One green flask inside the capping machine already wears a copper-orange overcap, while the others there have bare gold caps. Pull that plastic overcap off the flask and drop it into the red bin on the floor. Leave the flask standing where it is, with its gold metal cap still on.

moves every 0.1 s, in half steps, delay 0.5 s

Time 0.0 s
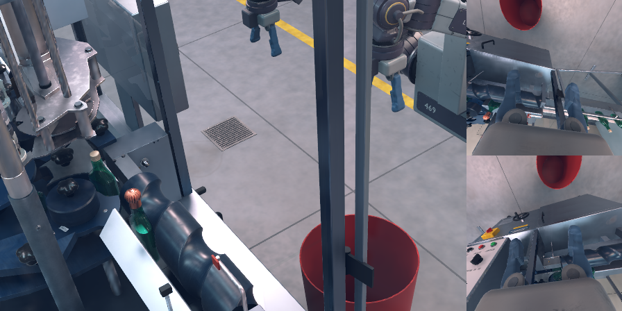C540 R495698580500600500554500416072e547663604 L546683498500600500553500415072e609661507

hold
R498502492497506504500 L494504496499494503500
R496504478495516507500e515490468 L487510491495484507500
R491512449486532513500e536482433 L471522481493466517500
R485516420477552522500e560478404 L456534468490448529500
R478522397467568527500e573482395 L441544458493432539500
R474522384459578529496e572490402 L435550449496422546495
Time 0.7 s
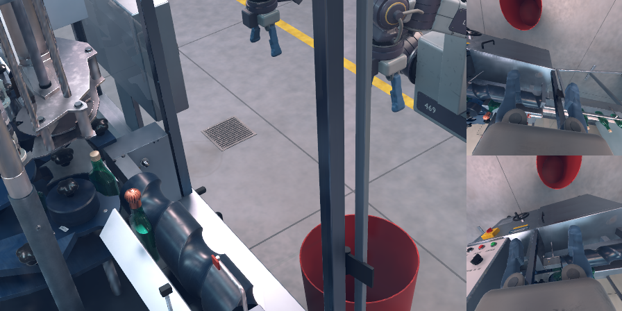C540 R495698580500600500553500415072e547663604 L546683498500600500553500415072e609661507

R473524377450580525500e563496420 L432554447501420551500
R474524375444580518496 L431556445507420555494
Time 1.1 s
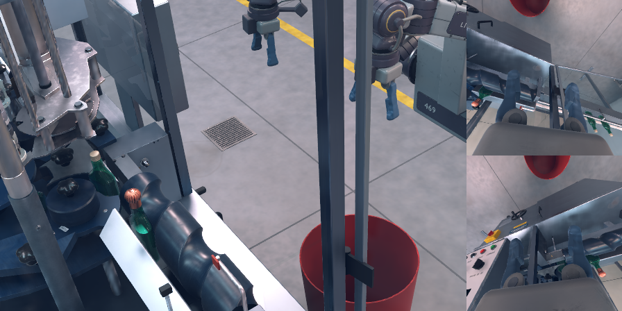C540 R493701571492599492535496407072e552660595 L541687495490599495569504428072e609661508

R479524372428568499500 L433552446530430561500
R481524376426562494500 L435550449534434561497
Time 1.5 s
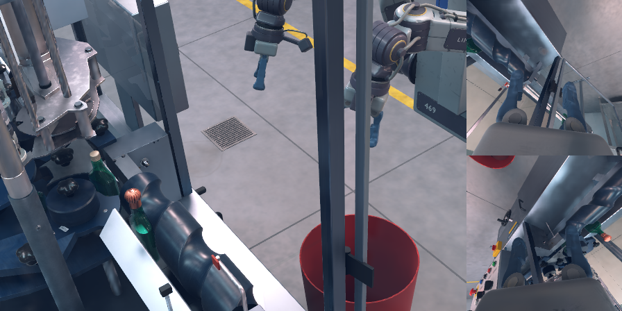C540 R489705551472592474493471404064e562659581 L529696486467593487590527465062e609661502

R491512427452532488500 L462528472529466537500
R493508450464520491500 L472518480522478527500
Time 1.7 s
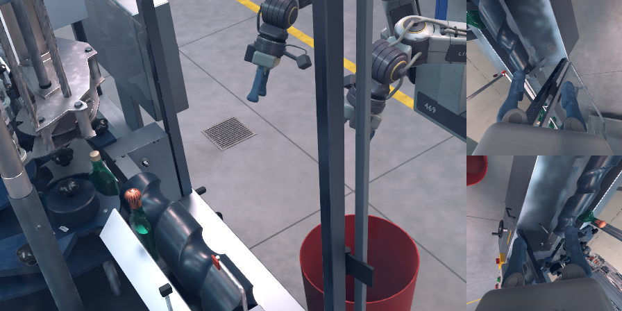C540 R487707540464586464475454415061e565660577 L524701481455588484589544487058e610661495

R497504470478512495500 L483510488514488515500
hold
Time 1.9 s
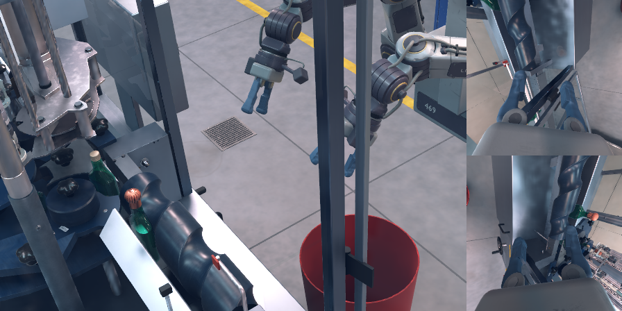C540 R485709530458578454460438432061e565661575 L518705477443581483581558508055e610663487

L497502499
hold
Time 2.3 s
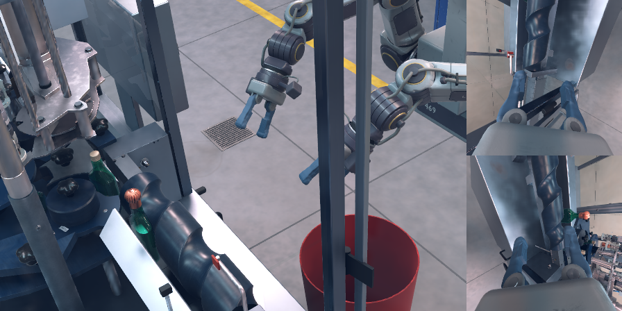C540 R483711518453567442446427459058e564662573 L512710472431571483564570532055e609668477

hold
Re494494514
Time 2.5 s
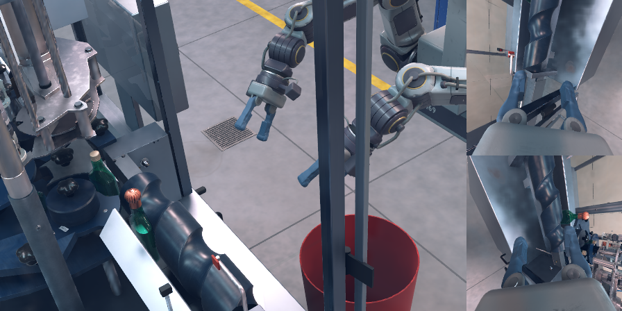C540 R483711517453566441445426462058e563662572 L511710472430570483562570534055e609669476

Re488492526
R500500500
hold
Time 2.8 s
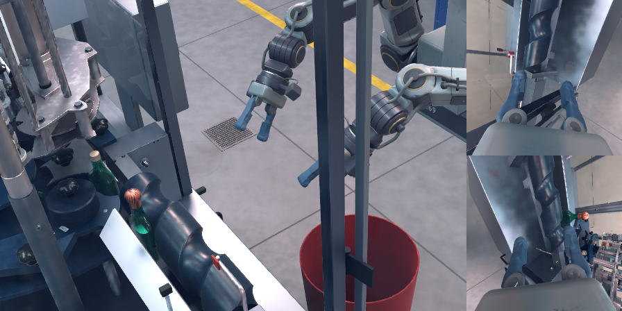C540 R483711517453565441445426462058e563662572 L511710472430570484562570534055e609669476

hold
hold
hold
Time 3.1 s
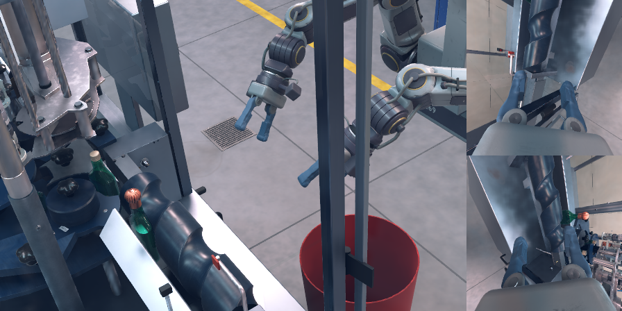C540 R483711517453565441445426462058e563662573 L511710472430570484562570534055e609669475

B503495500
B509485500
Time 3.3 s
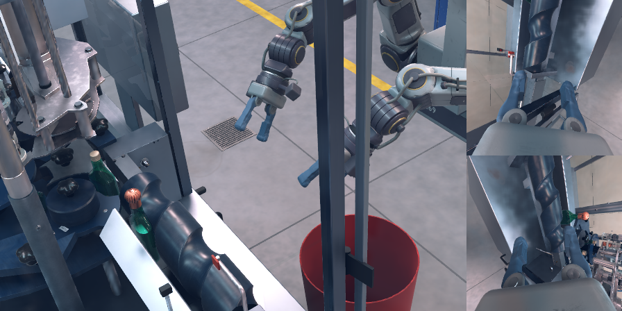C540 R483711517453565441445426462058e562661575 L511710472430570484562570534055e609669475

B516472500
B523461500
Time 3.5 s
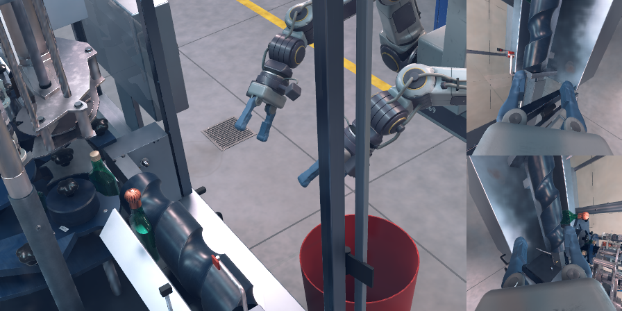C540 R483711517453565441445426462058e562661576 L511710472430570484562570534055e609669475

B528452501
B531448501
B531446500
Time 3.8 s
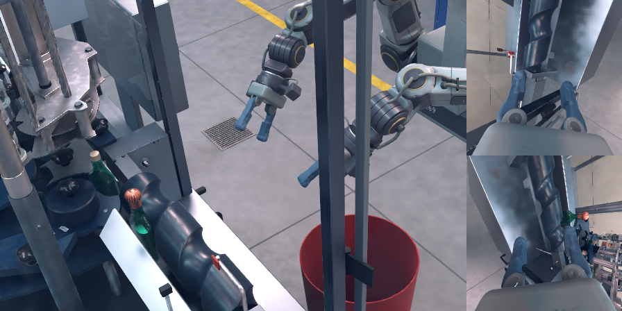C540 R483711517453565441445426462058e562661576 L511710472430570484562570534055e609669476

B530448500
B527453501
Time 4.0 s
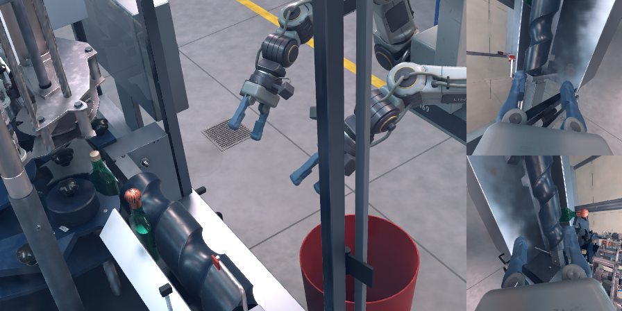C540 R478711520453565441445426462058e556661579 L506710475430570484562570534055e603669479

B522462501
B510473500
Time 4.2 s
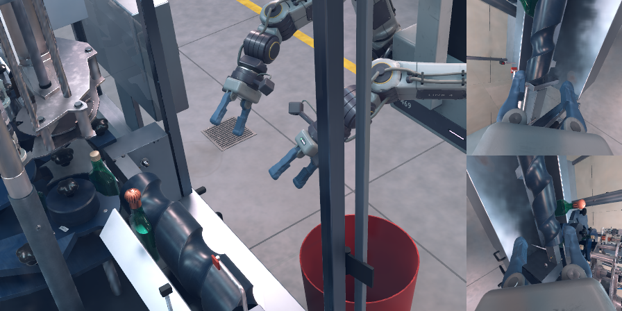C540 R468711525453565441445426462058e546661584 L496710480430570484562570534055e593669484

B501486500
hold
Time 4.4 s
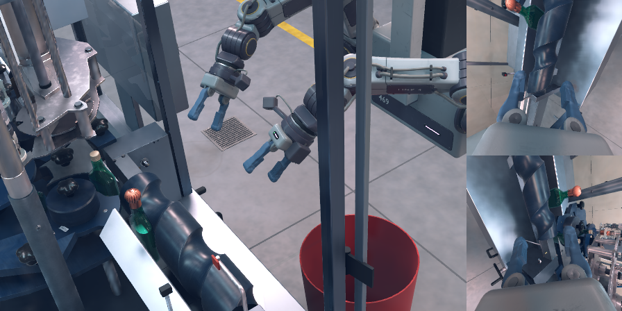C540 R456711531453565441445426462058e534661590 L484710487430570484562570534055e582669490

hold
hold
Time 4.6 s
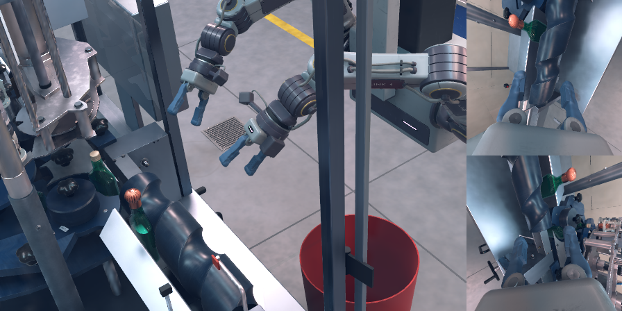C540 R447711536453565441445426462058e524661596 L475710491430570484562570535055e571669496

hold
hold
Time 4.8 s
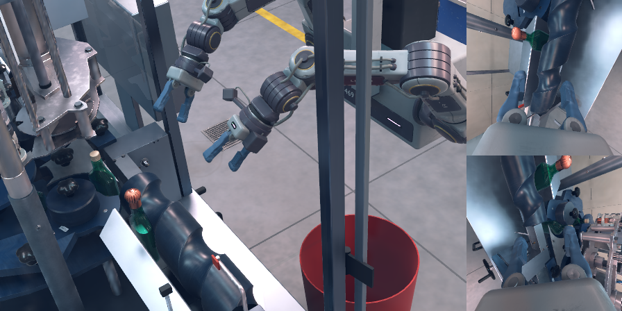C540 R438711541453565441445426462058e518661600 L466710496430569483562571535055e565669500

hold
hold
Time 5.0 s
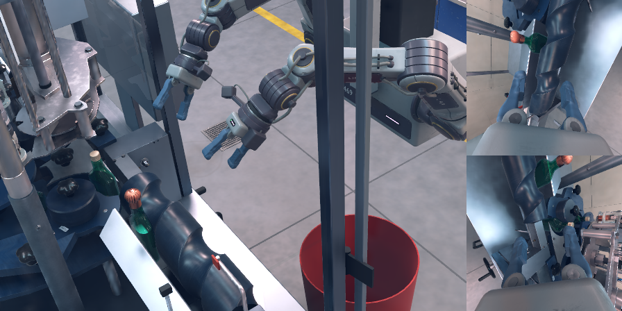C540 R439711542453566441445426462058e517661601 L467710498430570483562570535055e565669501

R499502489492504497500 L494504496505494506497
R497506475483510493497 L487510491513488514495
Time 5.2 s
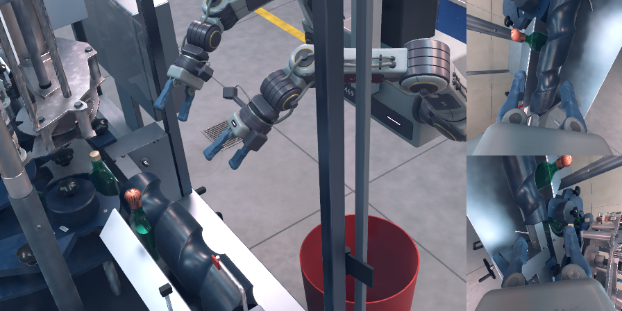C540 R439711541453565441445426462058e518661601 L467710497430570483562570535055e565669501

R492510451466518485500 L471522481526480525500
R487514428449524478495 L458530474540474536496
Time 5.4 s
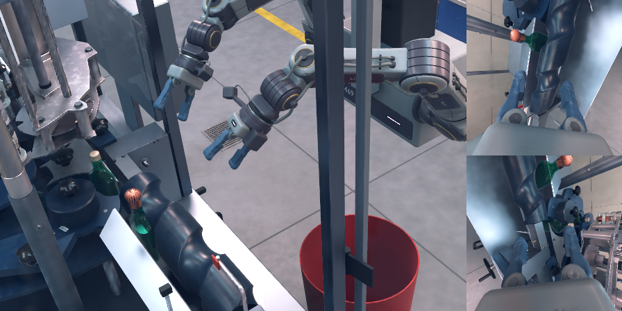C540 R439711542453565441445426462058e518661601 L467710497430570483562570535055e565669501

R484516417438526472500 L450536471550470543500
R483518410431526467500 L446534471556470546500
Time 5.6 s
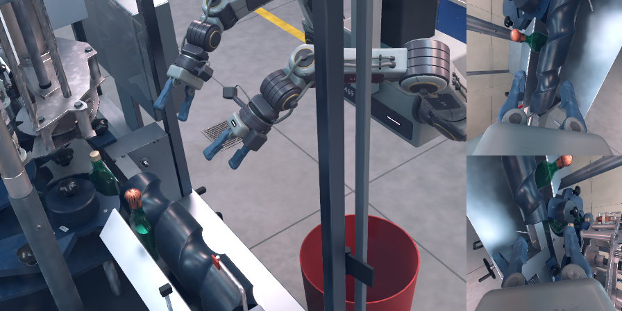C540 R439711542453565441445426462058e518661601 L467710497430570483562570535055e565669501

R484516412429524463500 L445534473560472546500
R483516415427520460500 L443532474565476546500
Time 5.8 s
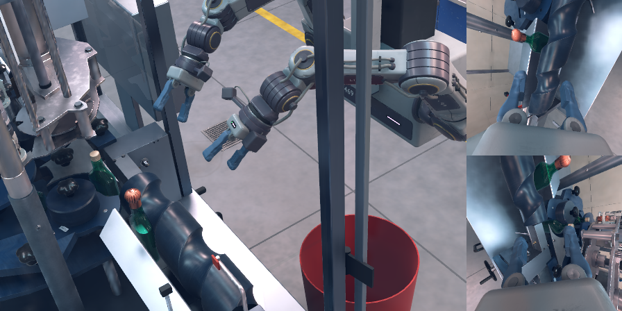C540 R439711541453565440444425464058e517661600 L467711497429569483560571537054e565669500

R480514418428516457500e429552488 L442530477568480545500
R480512423429510455500e427560487 L442526481570484544500
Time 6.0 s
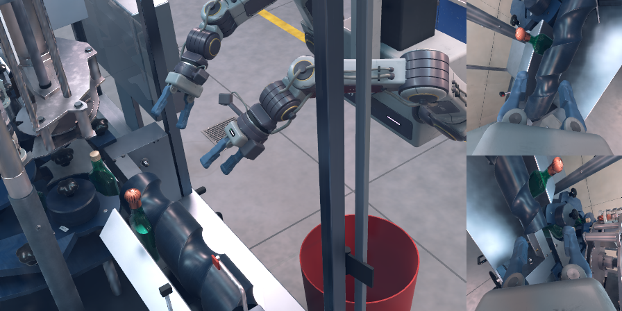C540 R438713535452559435437425478053e514663600 L463713495424563485550572549048e564672496

R480512427431506454500 L444524485569488542500
R481510434435504454500 L446520489568490540500
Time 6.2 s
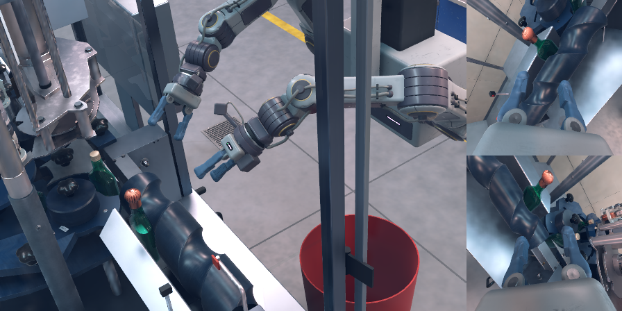C540 R437714527452550428430429498053e510665599 L459716492418555487536568563048e563677491

R482508444441500457500 L452516492561494535500
R483506457451498464500 L458512496552496528500
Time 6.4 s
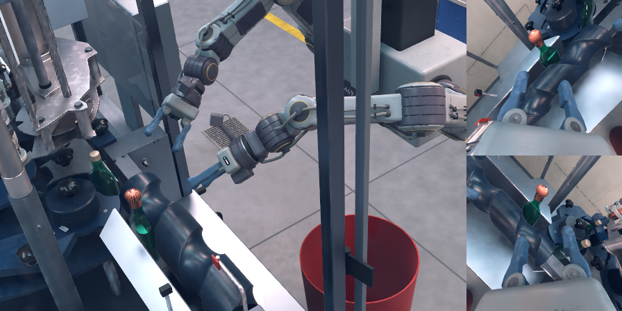C540 R435715520452541422423439516053e504668598 L454719490412547490522559577048e561683487

R489504472465498473500 L470508497538500519500
R493504481476498483500 L479506499526500512500
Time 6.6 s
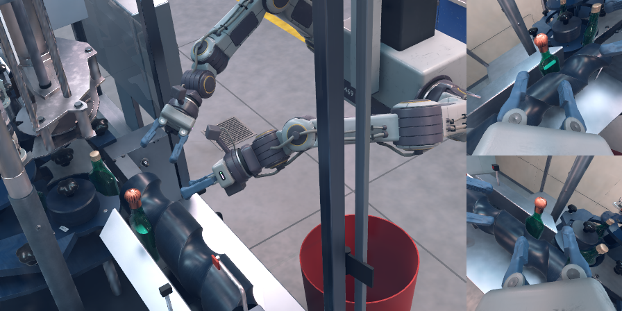C540 R434716515453533418418450527053e498673597 L450721489409540492514549586048e559690483

R496502491
R498500496494500496500 L496502500506500504500
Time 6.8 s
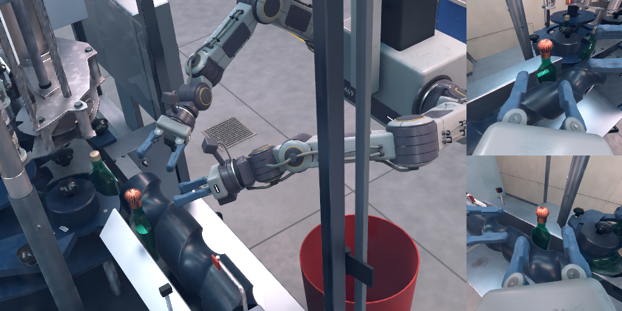C540 R432717507456520412412472538053e492679596 L444723488404528497505527596048e557697481

L498500501
R500500500
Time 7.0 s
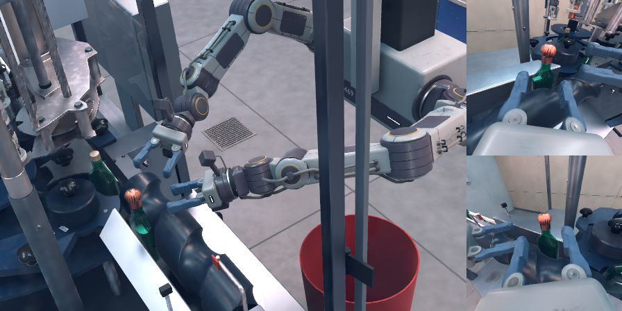C540 R431718504458513410410485540053e487685595 L441724487402521499502515599048e554703480

hold
hold
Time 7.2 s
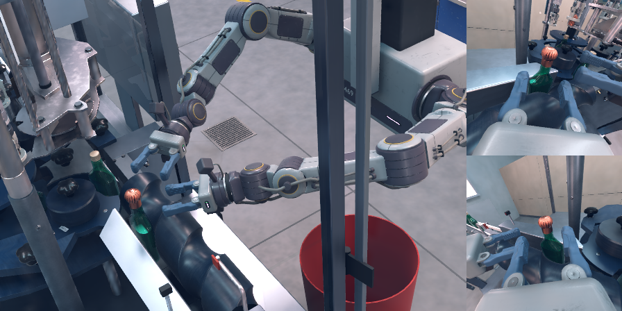C540 R430718501459507409409497541053e485688595 L438725487401516501501503600048e553706480

hold
hold
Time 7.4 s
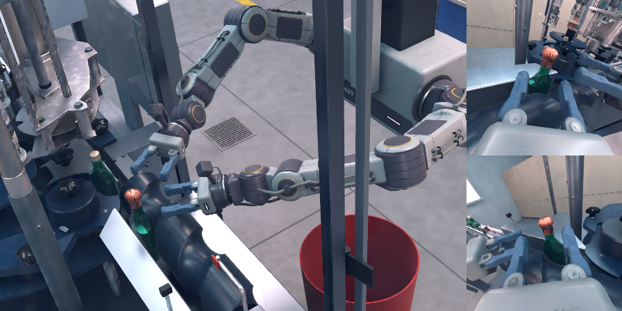C540 R430718501459505409409499541053e484689595 L438725487401515501501500600048e553707481

R502500499
hold
hold
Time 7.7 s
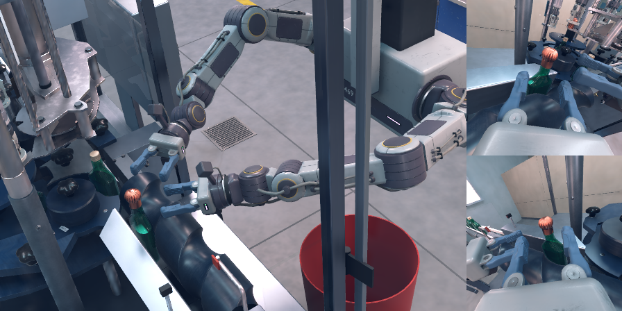C540 R430718501459505409409500541053e484689595 L438725487401514501501500600048e552707481

hold
R492502488 L488504503499500498500
R486506476500498500500 L474510506499500494500
R478508460 L454518507499498489500
R471510450 L440520505499496489500
R472508447500498500500 L437520504499496489500
R475506450 L441518502500496491500
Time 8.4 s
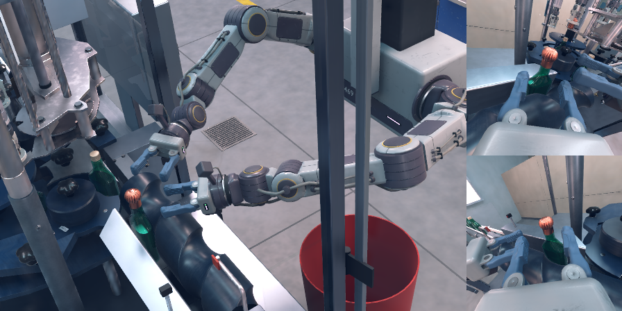C540 R430718501459505409409500541053e485689595 L438725487401514501501500600048e552707481

R481504456 L449512500
R487504464499500498460 L461510501501498497460
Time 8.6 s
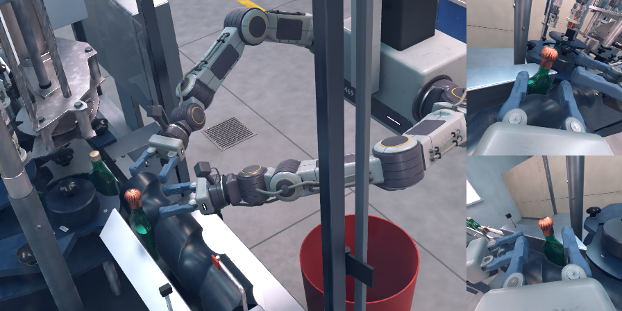C540 R429719499459505409409500541053e484691594 L436726487401515501501500600048e551707482

R490502476499500498460 L473506500500500500460
R493502486499502498460 L482504500500500500460
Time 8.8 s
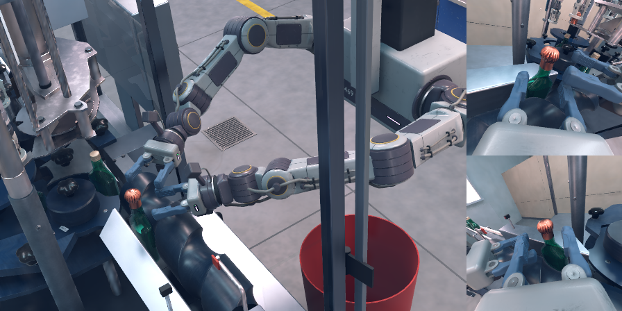C540 R427719495460505408408500540053e483696590 L432727488402519501501500600048e546708486

L491502500500500500460
R497502499500500500460e503514496 L496500500500498500461
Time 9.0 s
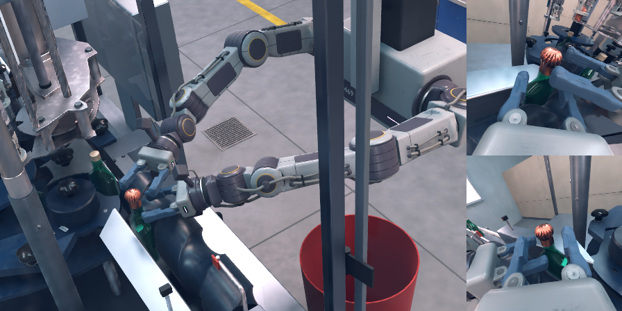C540 R424720491461505408408500539053e483703587 L426729488402521500500500600048e541711492

R498502501500500500460
R498500501
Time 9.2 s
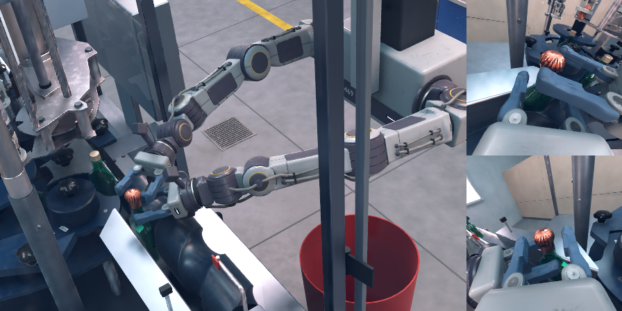C540 R423720487461505408408500539053e484710583 L423730488403523499499500600048e537713498

hold
hold
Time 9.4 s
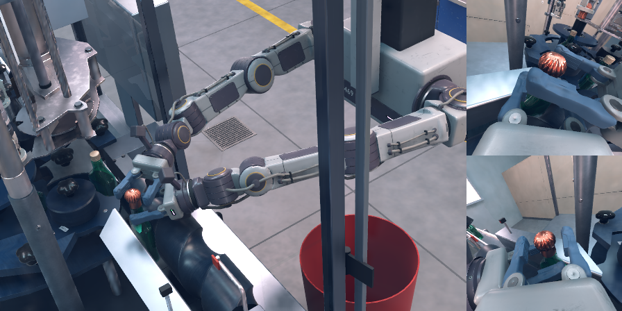C540 R422720486461506408408500539049e485717581 L421730488403522500500500600039e534715502

hold
R499498498 L500504500
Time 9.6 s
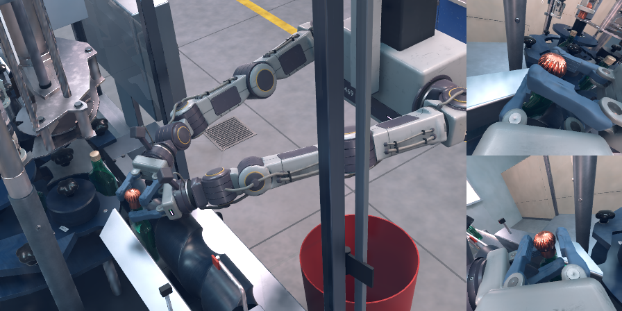C540 R422721486461506408408501539033e486719580 L420730488403522500500500600024e534716504

R499496498 L500506500
L500510500
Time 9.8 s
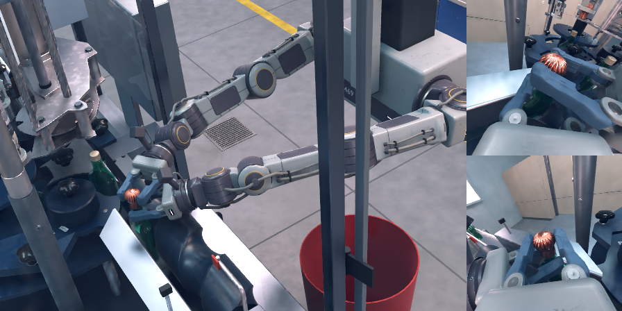C540 R422721486461506408408501539029e486719580 L420730488403523499499500600024e533716504

R500492500e497488504 L500514500
R500488500e495484504 L500516500
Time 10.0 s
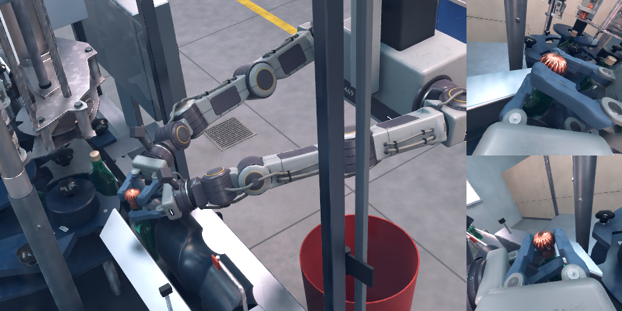C540 R422721486461506408408501539028e486719580 L420730488403523499499500600023e533716504

R500482500e496480506
R500476500e497482504
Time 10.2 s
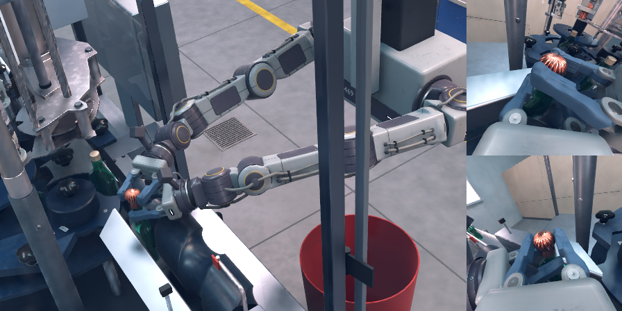C540 R422721486461506408408501539028e486720580 L420730488403522499499500600023e534716504

R500470500e499482503
R500464500e499482503
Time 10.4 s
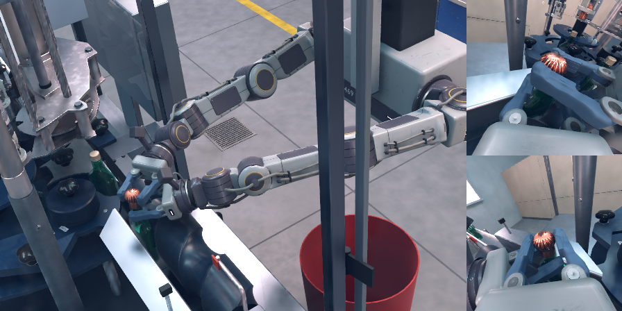C540 R422721486461506408408501539028e486720579 L420730488402522499499500600023e534716504

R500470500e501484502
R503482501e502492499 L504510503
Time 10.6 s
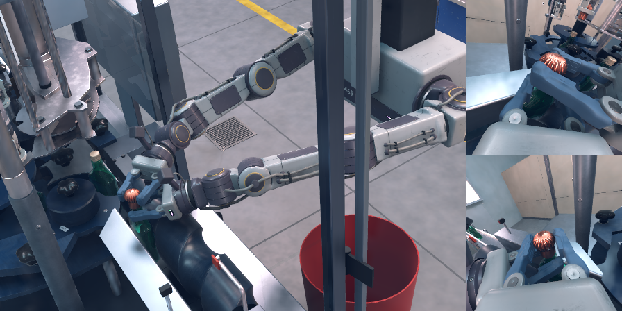C540 R422721486461506408408501539028e486719580 L420730488402521499499500600023e534716503

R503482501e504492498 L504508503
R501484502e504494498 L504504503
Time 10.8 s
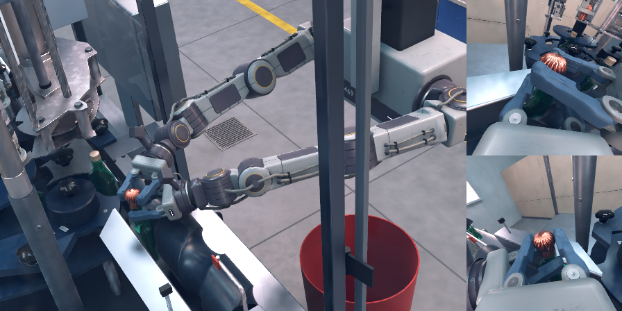C540 R422721486461507408408501540028e486718580 L420730488402521499499500600023e534716503

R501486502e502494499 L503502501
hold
